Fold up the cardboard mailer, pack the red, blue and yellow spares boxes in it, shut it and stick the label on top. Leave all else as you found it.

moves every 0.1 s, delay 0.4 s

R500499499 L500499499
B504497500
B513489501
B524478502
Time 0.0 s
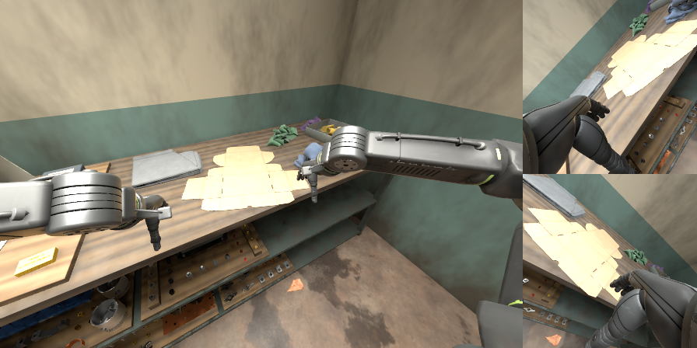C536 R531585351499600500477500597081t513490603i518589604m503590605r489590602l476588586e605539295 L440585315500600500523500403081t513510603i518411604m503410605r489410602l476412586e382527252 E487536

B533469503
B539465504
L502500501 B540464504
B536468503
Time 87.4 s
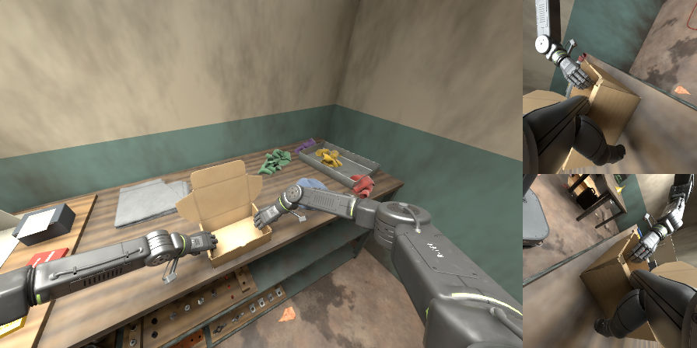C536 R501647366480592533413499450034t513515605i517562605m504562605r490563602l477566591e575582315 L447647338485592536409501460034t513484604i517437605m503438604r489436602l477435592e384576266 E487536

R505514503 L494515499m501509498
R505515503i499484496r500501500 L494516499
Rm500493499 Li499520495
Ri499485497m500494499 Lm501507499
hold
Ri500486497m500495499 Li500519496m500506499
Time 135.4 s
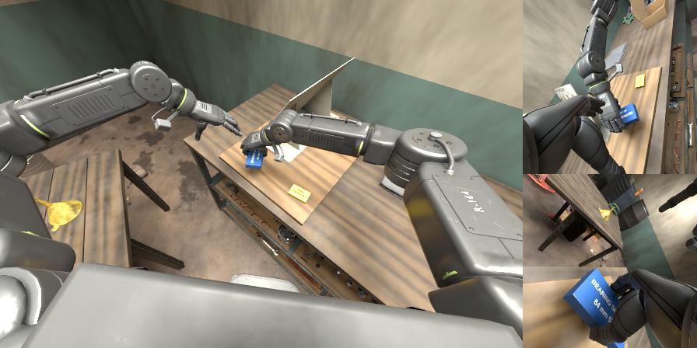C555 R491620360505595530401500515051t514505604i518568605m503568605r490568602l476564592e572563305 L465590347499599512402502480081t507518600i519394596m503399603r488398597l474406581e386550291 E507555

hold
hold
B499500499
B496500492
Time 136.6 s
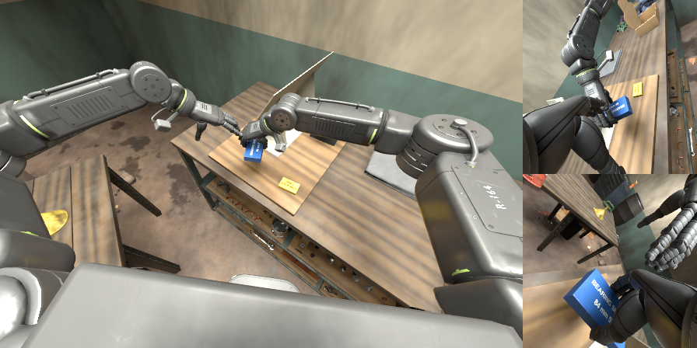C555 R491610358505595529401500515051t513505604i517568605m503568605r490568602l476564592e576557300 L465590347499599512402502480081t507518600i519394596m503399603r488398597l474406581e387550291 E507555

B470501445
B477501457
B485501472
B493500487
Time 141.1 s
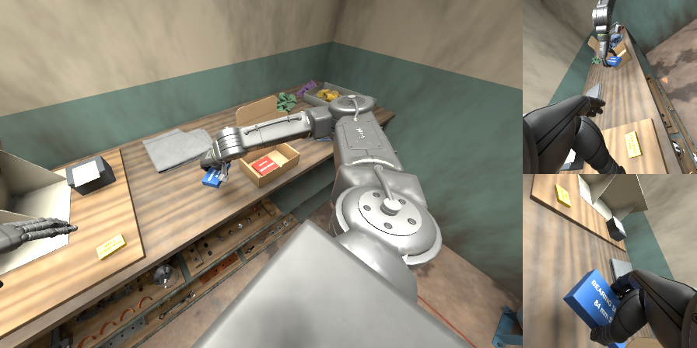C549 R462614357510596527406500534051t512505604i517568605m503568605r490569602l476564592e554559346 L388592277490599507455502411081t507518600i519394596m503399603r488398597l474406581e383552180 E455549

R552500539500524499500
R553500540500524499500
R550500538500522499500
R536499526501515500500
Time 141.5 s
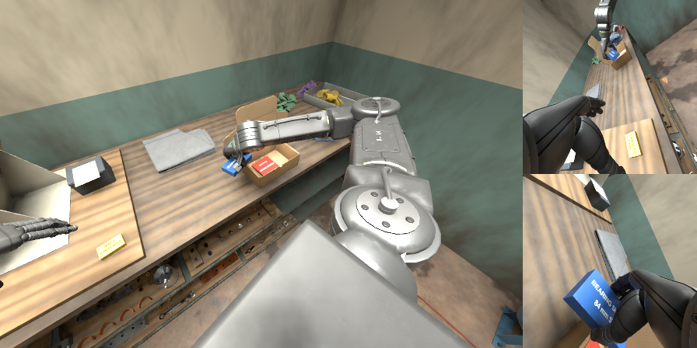C549 R477615368516596524417499556051t512505604i517568605m503568605r490569602l476564592e562558343 L388592277490599507455502411081t507518600i519394596m503399603r488398597l474406581e383552180 E455549

R519499513501508500500
hold
hold
hold
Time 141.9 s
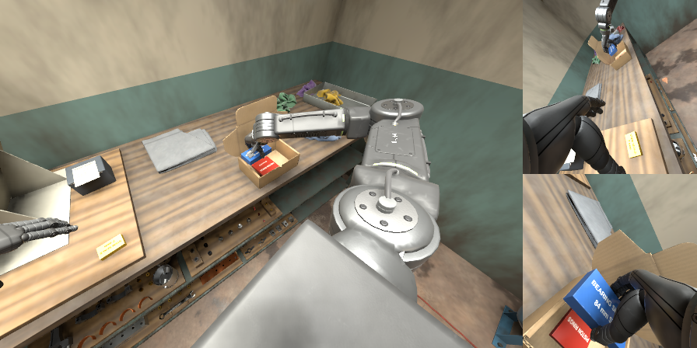C549 R494615382522596519435500576051t512505604i517568605m503568605r490569602l476564592e571557339 L388592277490599507455502411081t507518600i519394596m503399603r488398597l474406581e383552180 E455549

hold
hold
hold
R499498498
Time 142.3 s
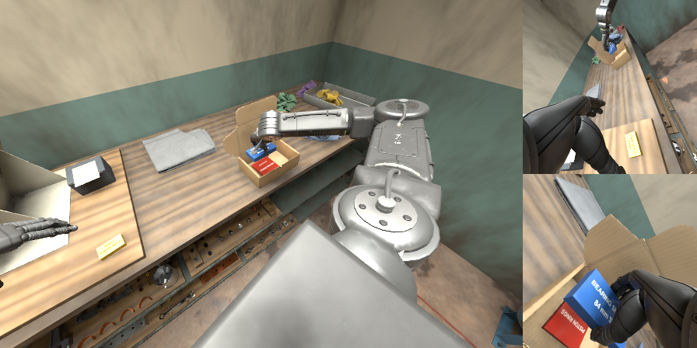C549 R497615384523596518438500579051t512505604i517568605m503568605r490569602l476564592e573557338 L388592277490599507455502411081t507518600i519394596m503399603r488398597l474406581e383552180 E455549

hold
hold
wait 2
R501518502
R502537505500499500500
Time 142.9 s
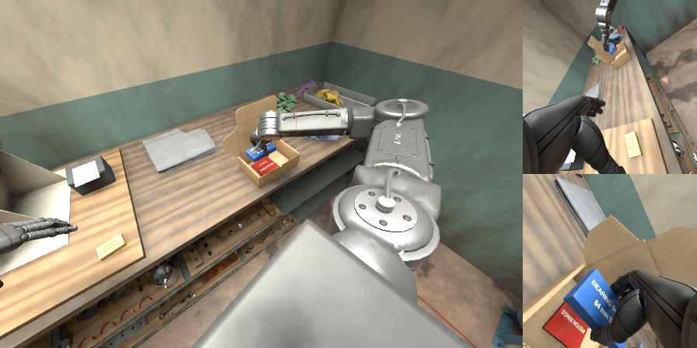C549 R497615384523596518438500579051t512505604i517568605m503568605r490569602l476564592e573557338 L388592277490599507455502411081t507518600i519394596m503399603r488398597l474406581e383552180 E455549

R502549505e489508507
R502549503t502525497m500492498r500497501
R501542500
R501535499
R500528498
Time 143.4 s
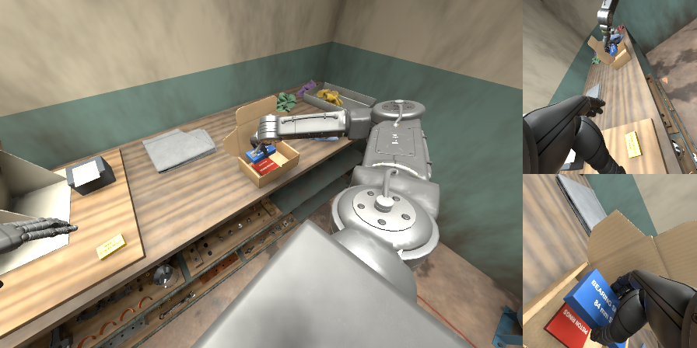C549 R497623385523596518438500578051t512505604i517568605m503568605r490569602l476564592e571559339 L388592277490599507455502411081t507518600i519394596m503399603r488398597l474406581e383552180 E455549

R500522498
R500513498t499525497r500496499
hold
hold
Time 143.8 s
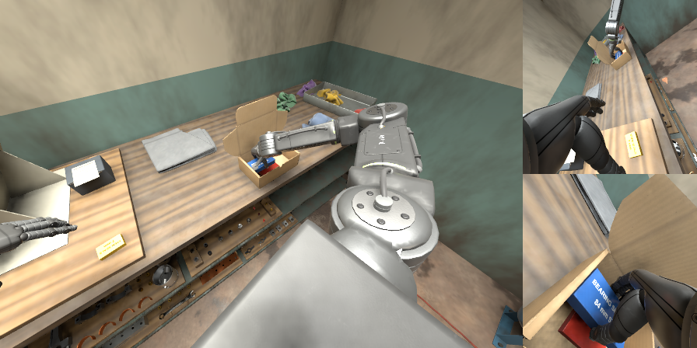C549 R497636386523596518438500578051t514505604i517568605m503568605r490568603l476564592e568561340 L388592277490599507455502411081t507518600i519394596m503399603r488398597l474406581e383552180 E455549

R501500499
hold
hold
Rt499513499i500493499m500496499r500498500
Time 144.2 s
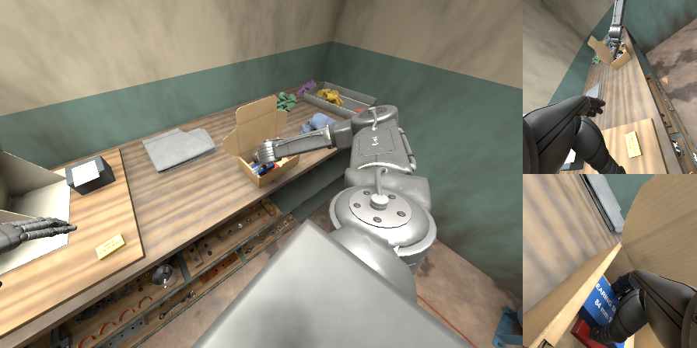C549 R497642386523596518438500578051t513505604i517568605m503568605r489568603l476564592e566563341 L388592277490599507455502411081t507518600i519394596m503399603r488398597l474406581e383552180 E455549

Rt501500500i500499500m500499500r500499500
Rt500499500i500501500m500501500r500501500l500501500
Rt500499500i500502500m500502500r500502500l500502500
Rt500499500i500502500m500502500r500503500l500503500
Rt500498500i500503500m500503500r500503500l500504500
Rt500494500i500510500m500508500r500509500l500511499
Rt500497500i500511500m501508500l500512498
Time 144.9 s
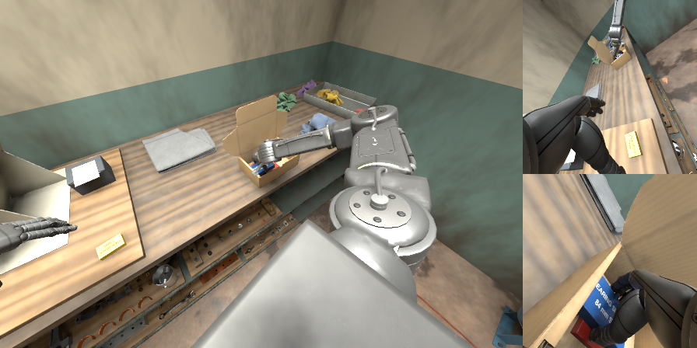C549 R497642386523596518438500578054t513502604i517569605m502569605r489569603l476565592e566563341 L388592277490599507455502411081t507518600i519394596m503399603r488398597l474406581e383552180 E455549

Rt499500500i501510499
Ri500501500
R500493499i500498500l500501499
R500482499t500501500
R500467499i500498500
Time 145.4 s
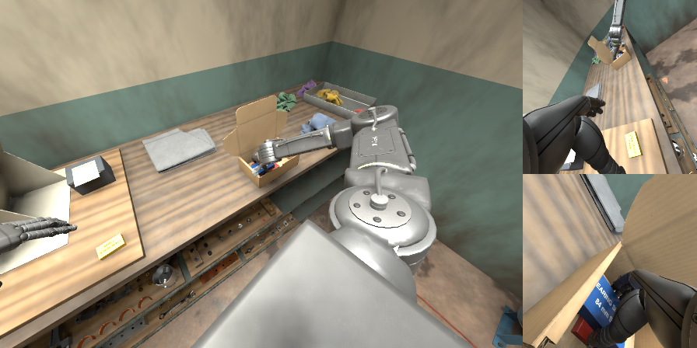C549 R497642386523596518438500578068t513498604i517580605m503578605r489578603l476578591e566563341 L388592277490599507455502411081t507518600i519394596m503399603r488398597l474406581e383552180 E455549

R501454499
R501447499l500503499
R501443499
R501453499
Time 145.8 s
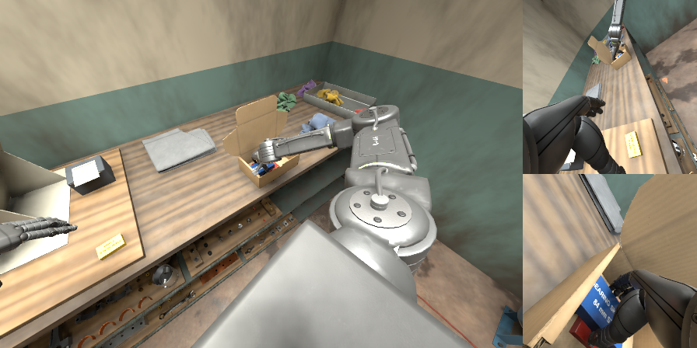C549 R497640386523596518438500578067t512500604i517579605m503579605r489579603l477578591e566562341 L388592277490599507455502411081t507518600i519394596m503399603r488398597l474406581e383552180 E455549

R500470499
hold
hold
hold
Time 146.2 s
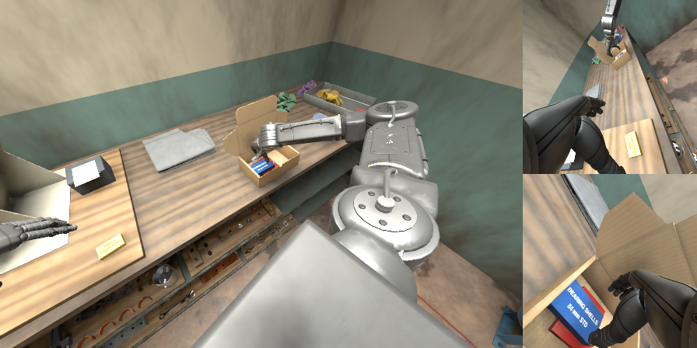C549 R497623386523596519438499578066t512500604i517579605m503579605r489579603l477579590e571558339 L388592277490599507455502411081t507518600i519394596m503399603r488398597l474406581e383552180 E455549

hold
E502500
E517501
E544503
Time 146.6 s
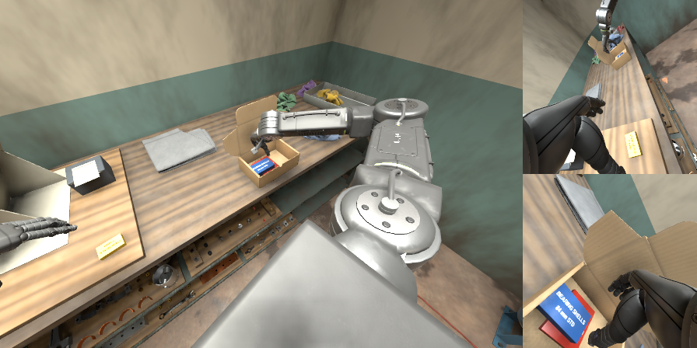C549 R497616386523596518438500578066t512500604i517579605m503579605r489579603l477580590e573556338 L388592277490599507455502411081t507518600i519394596m503399603r488398597l474406581e383552180 E455549

E578505
E609507
E631509
E640509
E636509
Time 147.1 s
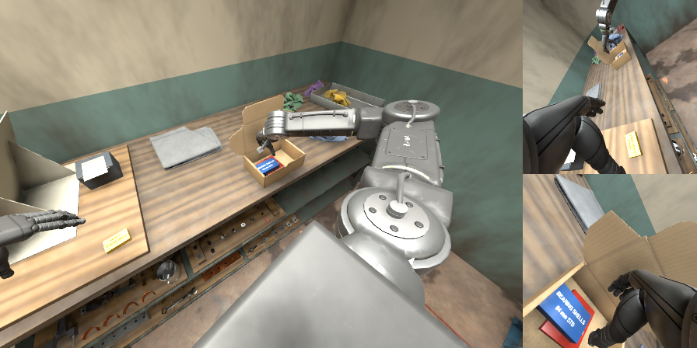C549 R507616386524596517443500582066t512500604i517579605m503579605r489579603l477580590e579556333 L391592284491599507449502414081t507518600i519394596m503399603r488398597l474406581e380552188 E459549

E618508
E588506
E551503
hold
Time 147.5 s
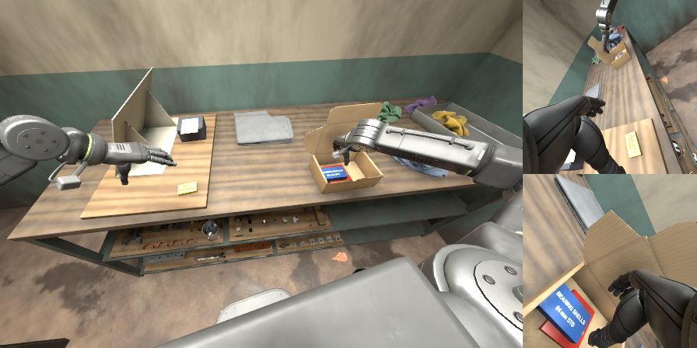C552 R591615355529596501498500600066t512500604i517579605m503579605r489579603l477580590e621556271 L438591335496599511410502457081t507518600i519394596m503399603r488398597l474406581e375551261 E493551

hold
hold
hold
hold
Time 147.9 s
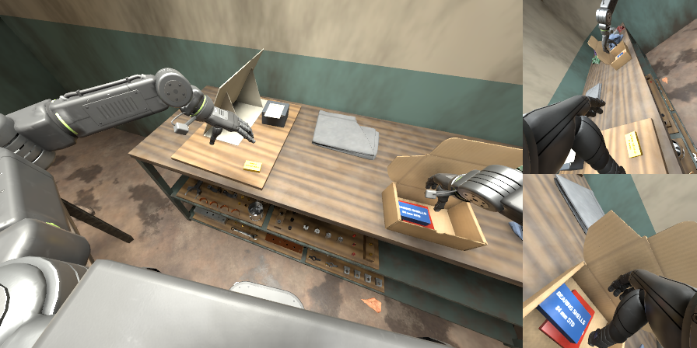C553 R627615316528596490533500594066t512500604i517579605m503579605r489579603l477580590e627555226 L477591350501599512400502491081t507518600i519394596m503399603r488398597l474406581e392551303 E513553

hold
R495495480 L508513511498506501500t505493504i499513507m500511502r501512505l503506504
R490490461 L518525524496513501500i498516509
R487486447 L525535533494517502500r501509504
R486486447 L527537535494519501500m500503500
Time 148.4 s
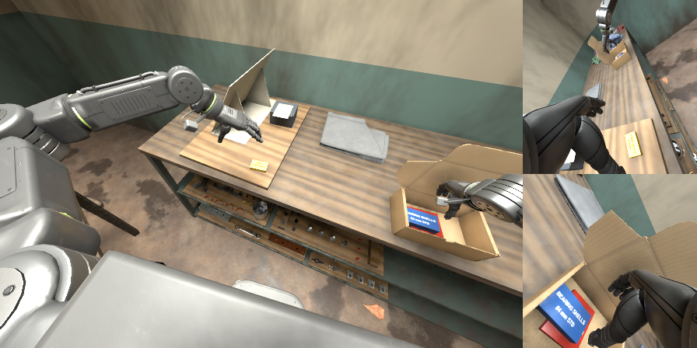C553 R630615312528596490536500593066t512500604i517579605m503579605r489579603l477580590e627555223 L480591351501599512400502493081t507518600i519394596m503399603r488398597l474406581e394551306 E515553

R490490461 L527539536494519502500
L525537534495518501500
L518526524497513501500
L510514512
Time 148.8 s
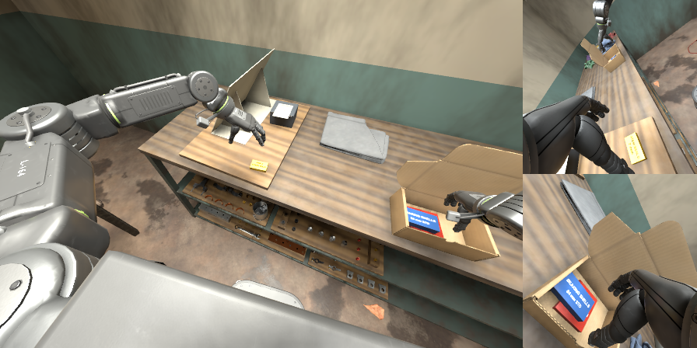C553 R627612300528596490536499593066t512500604i517579605m503579605r489579603l477580590e626554213 L486599359501600506400500507081t512511603i518410604m503410605r489410602l476412585e402554312 E515553

R499499498
hold
hold
hold
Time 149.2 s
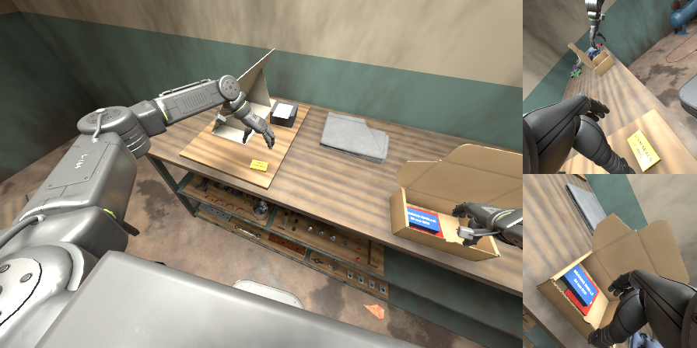C553 R625610293528596490536500593066t512500604i517579605m503579605r489579603l477580590e623552203 L493610369500600499404500526081t512511603i518411604m503410605r489410602l476412585e422561322 E515553

L500518500500499500500
L500536500e507515500
L500550499500499500500e509521499
L499553500e511524498
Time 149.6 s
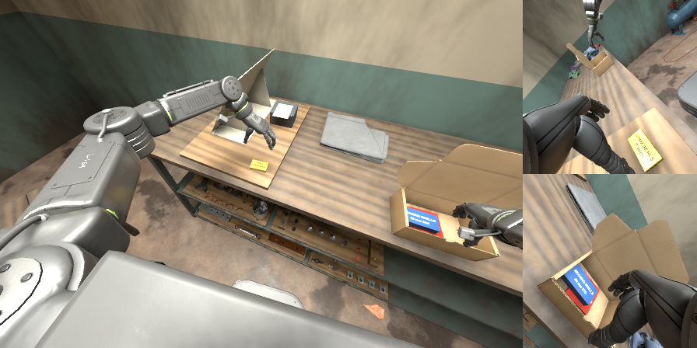C553 R625610292528596490536500593066t512500604i517579605m503579605r489579603l477580590e624552203 L494611369500600500404500527081t512511603i518411604m503410605r489410602l476412585e424562323 E515553

L499549499500499500500e512524498
L499542499e511520497
L499535499
L499529499
